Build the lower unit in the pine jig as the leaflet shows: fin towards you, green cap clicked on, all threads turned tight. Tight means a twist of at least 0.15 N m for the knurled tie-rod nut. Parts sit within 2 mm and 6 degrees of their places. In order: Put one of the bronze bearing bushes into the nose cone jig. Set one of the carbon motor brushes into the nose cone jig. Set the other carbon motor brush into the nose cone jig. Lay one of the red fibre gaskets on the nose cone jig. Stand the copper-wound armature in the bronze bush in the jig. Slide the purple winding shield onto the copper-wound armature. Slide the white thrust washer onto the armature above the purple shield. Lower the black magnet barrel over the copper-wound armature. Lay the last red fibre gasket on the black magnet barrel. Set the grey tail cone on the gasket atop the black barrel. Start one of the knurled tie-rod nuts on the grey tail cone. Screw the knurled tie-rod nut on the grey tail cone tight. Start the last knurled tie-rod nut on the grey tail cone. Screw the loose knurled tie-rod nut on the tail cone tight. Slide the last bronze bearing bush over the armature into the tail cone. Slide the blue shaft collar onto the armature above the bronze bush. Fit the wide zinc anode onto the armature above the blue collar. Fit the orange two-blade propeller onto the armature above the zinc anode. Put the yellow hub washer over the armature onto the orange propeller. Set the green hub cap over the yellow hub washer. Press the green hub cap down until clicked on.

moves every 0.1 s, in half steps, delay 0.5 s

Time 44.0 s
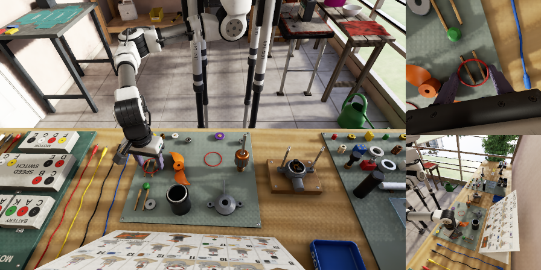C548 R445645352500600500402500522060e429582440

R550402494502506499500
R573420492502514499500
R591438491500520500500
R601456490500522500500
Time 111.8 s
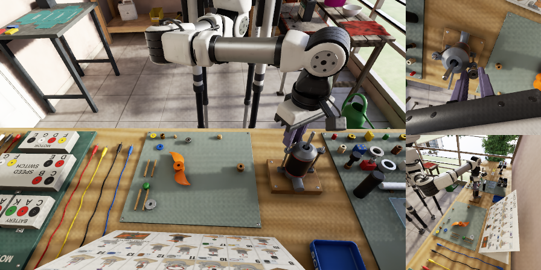C548 R545605340500600500411500454020e469559385

R498510501
R500510500
R500510500
R500510500
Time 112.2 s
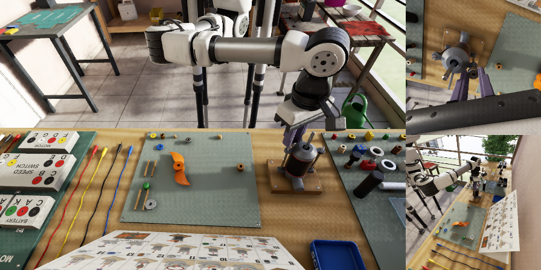C548 R545606340500600500411500455020e469560385

R500510500
R500510500
R500508500
R500504500
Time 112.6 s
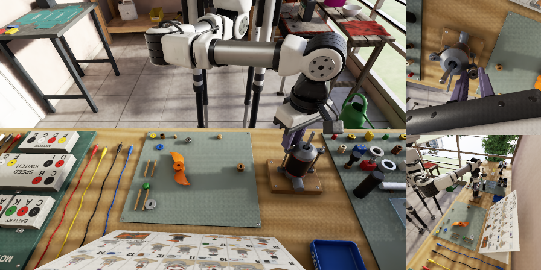C548 R545608340500600500411500455020e469561385

R500500500
hold
hold
hold
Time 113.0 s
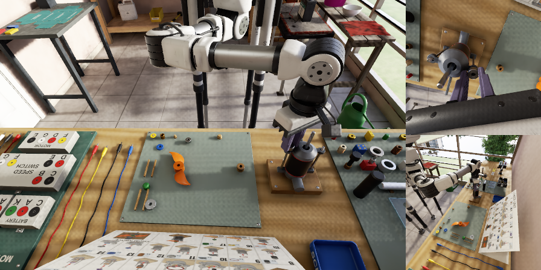C548 R545610340500600500411500455020e469562385

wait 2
R498500501500544500490
R498500501500590500500
R500500500501610502500
R500500500501612502500
R500500500500612500500
R498500501500612500500
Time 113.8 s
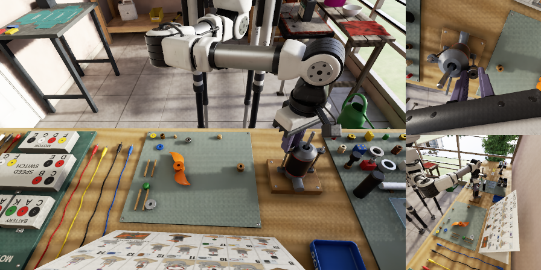C548 R545610340500600500406500465020e469561385

R498500501500612500500
R498500499500612500500
R498500499500612500500
R498500499500612500500
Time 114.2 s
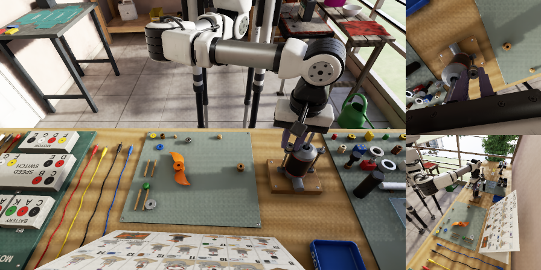C548 R545610340499600500411499545020e469557386

R498498499500610500500
R498498499500610500500
R498498499500612500500
R498498499501612502500e500500500
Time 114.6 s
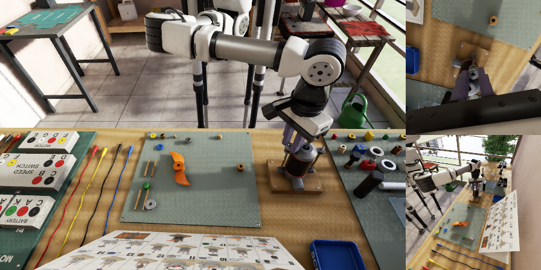C548 R545610340500600501472499596020e470552387

R498498501501612502500
R498498501500612500500e501494502
R498498501500612500500e499506498
R498498501500610500500
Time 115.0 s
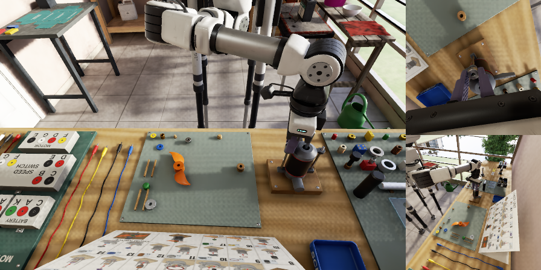C548 R545610339500600501551500586020e471547389

R498498501500610500500e501490504
R498498501500612500500e499504498
R498498501500612500500
R498498501500612500500e500500500
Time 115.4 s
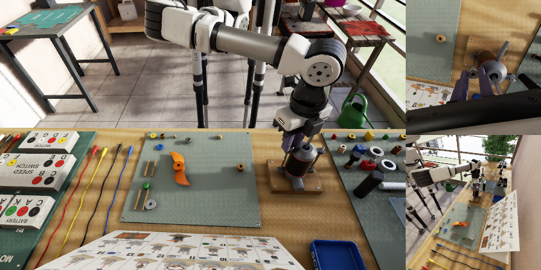C548 R545610339499600501598500520020e470548388

R498498501500612500500e499506498
R498498501500612500500
R498498501500610500500
R498498501500604500510
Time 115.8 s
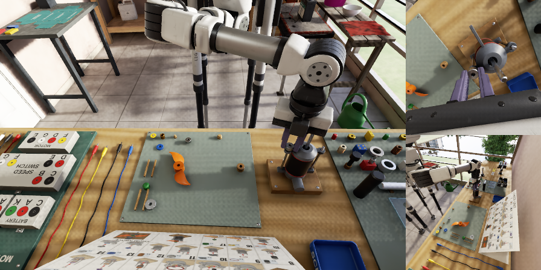C548 R545610339500600500582501442020e470547389

R498498501500566500509
R498498501500524500500
hold
R500498500
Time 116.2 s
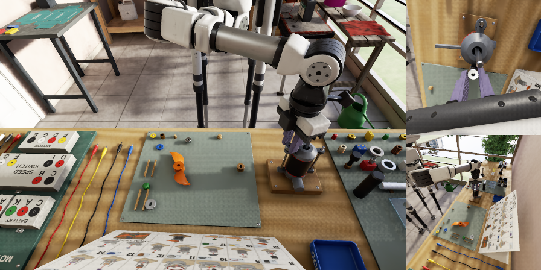C548 R545610340499600500513500401020e471545389

hold
R502500499500492500500
R500500500500456500500e496518495
R500500500500418500500
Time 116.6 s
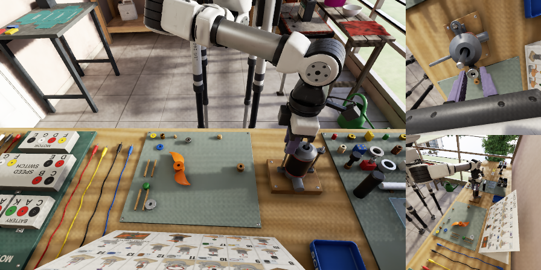C548 R545610340499600500484500401029e471542390

R499502498500398500500
R500500500500394500500
R500500500500394500500
R500500500500394500500
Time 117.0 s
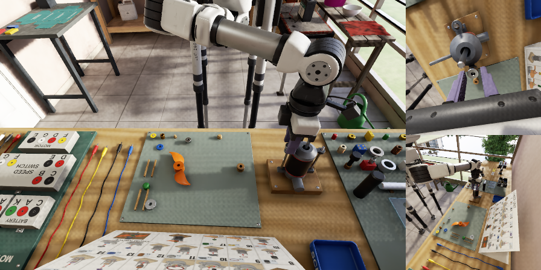C548 R545609340499600500497500400029e471544390

R502502499500394500500
R502502499500394500500
R500500500500394500500
R500500500500394500500
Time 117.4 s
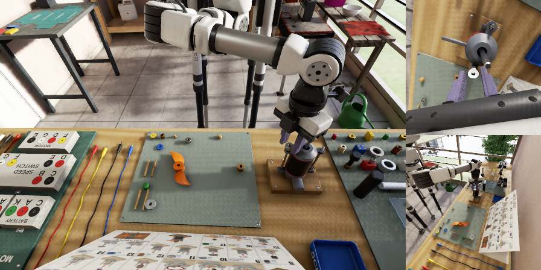C548 R545610340500600501567501426029e470550388

R500500500500394500500
R500500500498394501500e498524494
R500500500500394500500
R501500502500394500500
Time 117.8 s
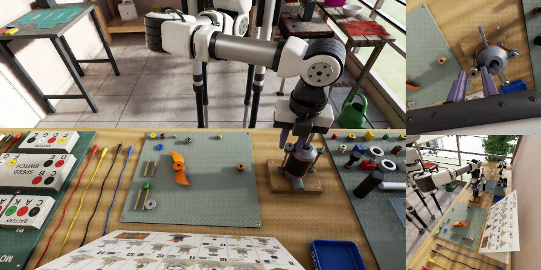C548 R545610339499600501600501495029e469554387

R502500501500394500500
R501500502500394500500
R500500500500394500500
R500500500500394500500
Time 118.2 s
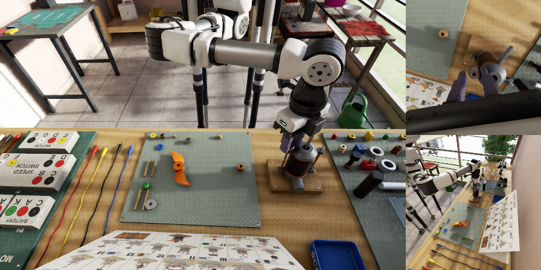C548 R545610339499600501574500567029e469559386

R500500500500394500500
R500500500500402500500
R500500500500438500500
R500500500500476500500
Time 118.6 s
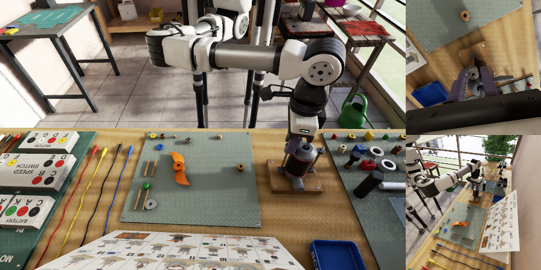C548 R545610340499600500505500600029e469562385

hold
R500500500500500500482
hold
hold
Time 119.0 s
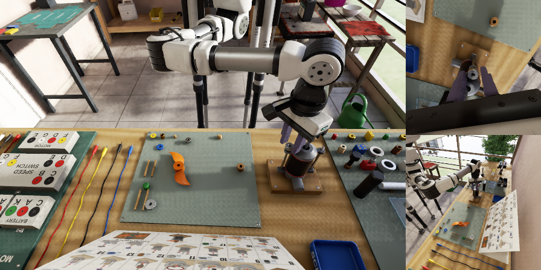C548 R545610340499600500443499582029e469564385

hold
hold
hold
R501500502500508500500
R501500502500544500500e500502500
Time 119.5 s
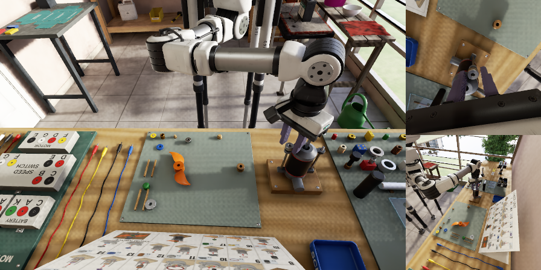C548 R545610340499600500441499581025e469565385

R500500500500584500500
R500500500500602500500
R500500500500606500500
R500500500500606500500
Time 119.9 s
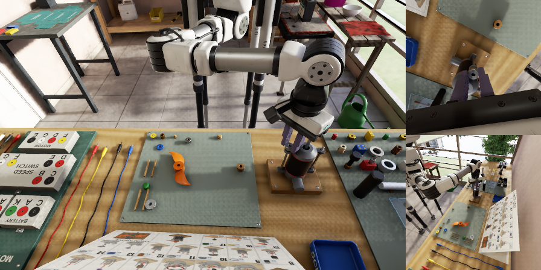C548 R545610339499600500443500582020e469564385

R500500500500606500500
R500500500500606500500
R500500500500606500500
R499500498500606500500
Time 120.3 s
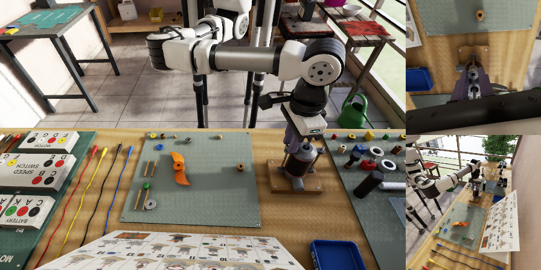C548 R545610340499600500508500600020e469562385

R499500498500606500500e501490502
R499500498500608500500
R499500498500608500500
R498500499500606500500
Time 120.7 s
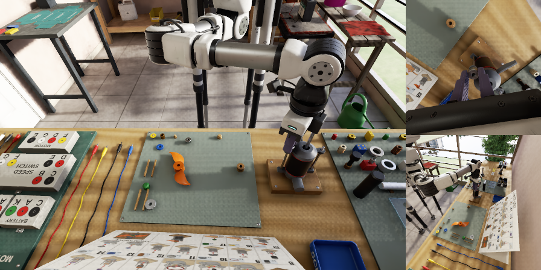C548 R545610340499600500576500565020e469558386

R498500499500606500500
R498498499500606500500
R498498499498606501500
R498498499498606501500
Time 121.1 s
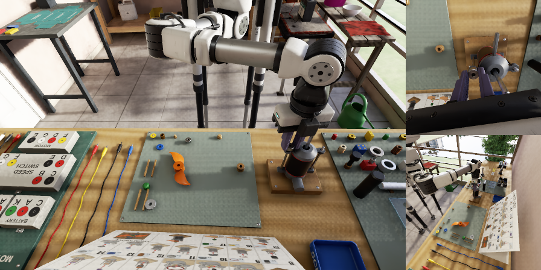C548 R545610340499600501600501492020e470555386

R498498499500606500500
R498498499500606500500
R498498499500600500500e504476507
R498498499501564502500
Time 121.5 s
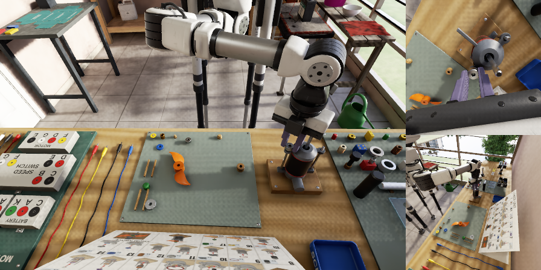C548 R545610340499600501565501424020e470550388

R498498499501524502500
hold
hold
R498498501498500501510
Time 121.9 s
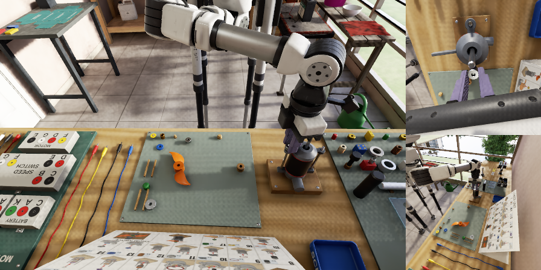C548 R545610340500600501494501400020e471544389

R498498501498500501509
R496498501500498500500
hold
R499500498500492500500
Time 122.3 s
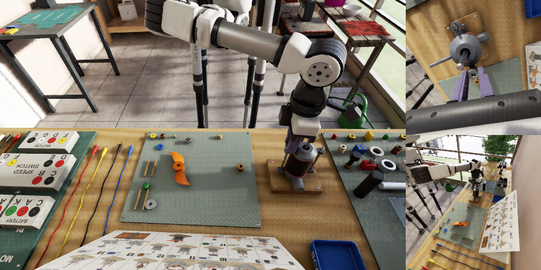C548 R545610340499600501484501401020e472544389

R501502498500456500500
R500500500500416500500
R500500500500398500500
R500500500500394500500
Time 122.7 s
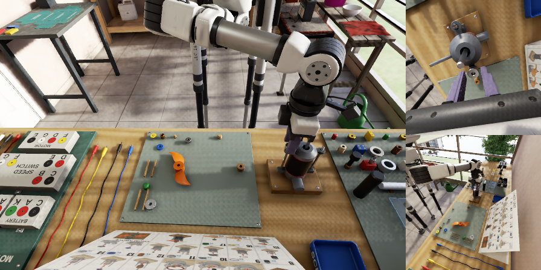C548 R545610340500600501484500401029e471543390

R500500500500394500500
R500500500500394500500
R500500500498394501500e498528492
R502500499500394500500
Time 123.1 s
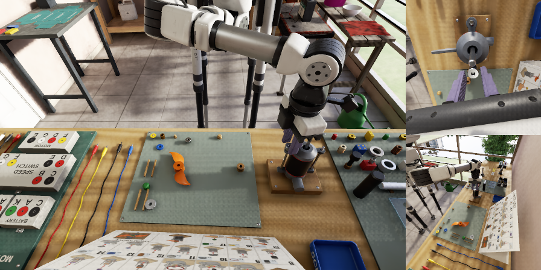C548 R545610339500600501534501406029e470547389

R502500499500394500500
R500500500500394500500
R500500500500394500500
R500502500500394500500
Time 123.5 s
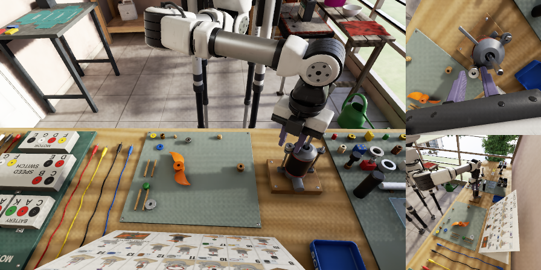C548 R545610339500600501591501458029e469553387

R501502502500394500500
R501500502500394500500
R502500499500394500500
R500500500500394500500
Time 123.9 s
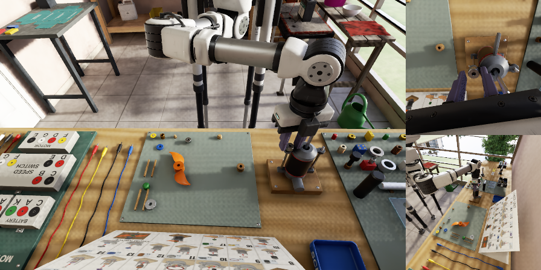C548 R545610339499600501594500534029e469557386

R500500500500394500500
R500500500500394500500e501522496
R500500500500394500500
R501500502500394500500
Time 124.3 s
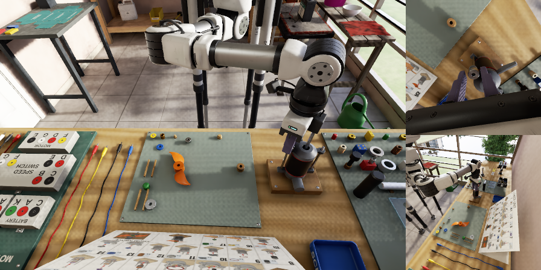C548 R545610339499600501543500591029e469561385

R501500502500394500500
R500500500500394500500
R500500500500394500500e501486502
R500500500500402500500
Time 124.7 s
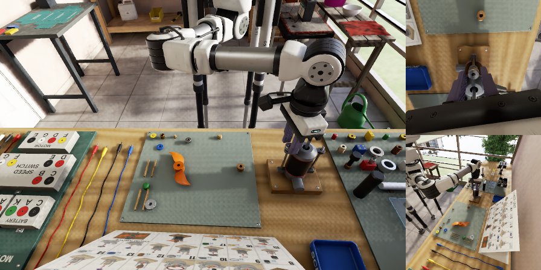C548 R545610340499600501466499594029e469565384

R498500501500438500500
R500500500500476500500
hold
R500498500500500500482
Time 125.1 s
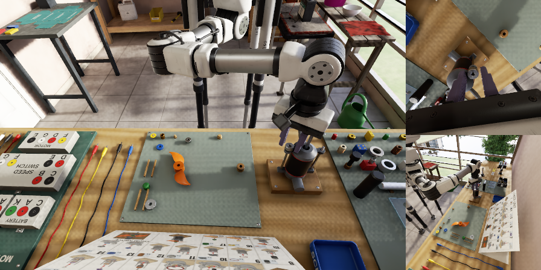C548 R545610340499600500409499542029e469565384

R500500500
hold
hold
hold
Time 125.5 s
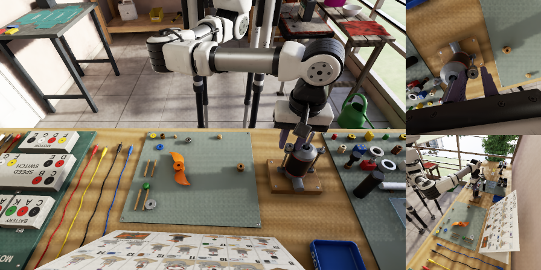C548 R545610340499600500401499516029e469565385

hold
R498500501500508500500
R498500501500544500500
R498500501500584500500
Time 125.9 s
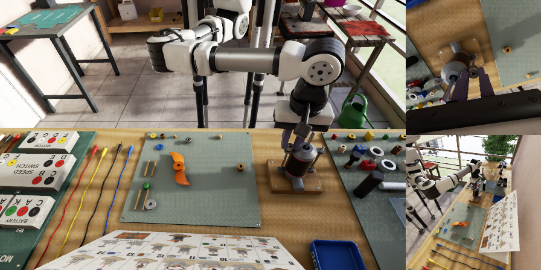C548 R545610340500600500401500516020e469565385

R500500500500602500500
R500500500500606500500
R498500501500608500500
R498500501500608500500
R498500501500606500500
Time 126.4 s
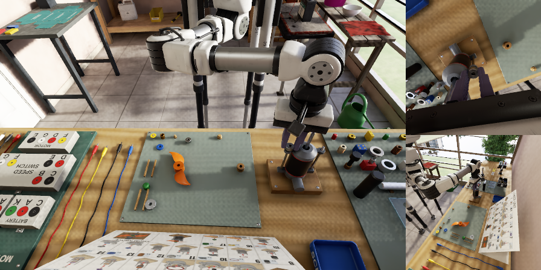C548 R545610340500600500411500545020e469564385

R498500501500606500500
R498500501500608500500
R498500501500608500500
R498500501500606500500
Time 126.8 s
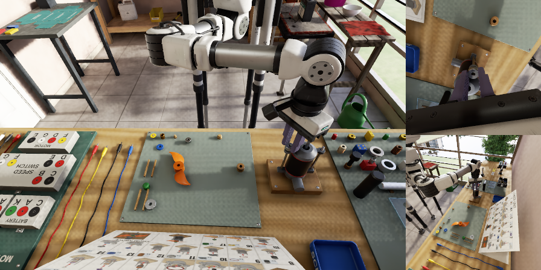C548 R545610340499600500469500595020e469560385

R498500501500606500500
R498500501500606500500
R498500501500606500500
R498500501500606500500
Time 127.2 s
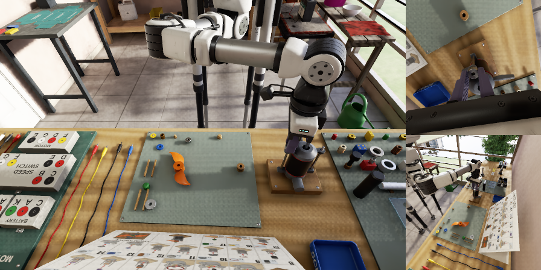C548 R545610339499600500545500589020e469555386

R498500501500608500500
R498500501500608500500e501488504
R498498501500606500500e498502501
R498498501500606500500
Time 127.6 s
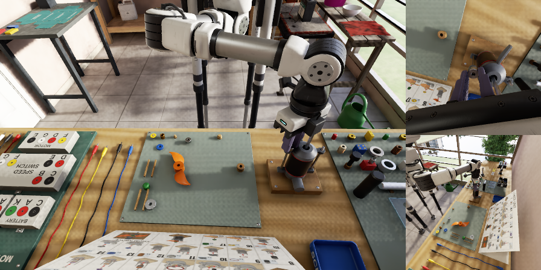C548 R545610339499600500595501532020e470550388

R498498501500606500500e498500501
R498498501500606500500e498508499
R498498501500606500500
R498498501500606500500
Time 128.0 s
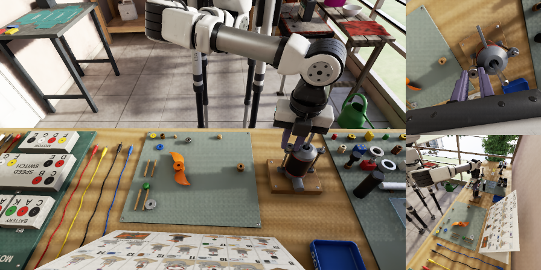C548 R545610339499600500589501455020e471548388

R498498501500600500500
R498498501500564500500
hold
hold
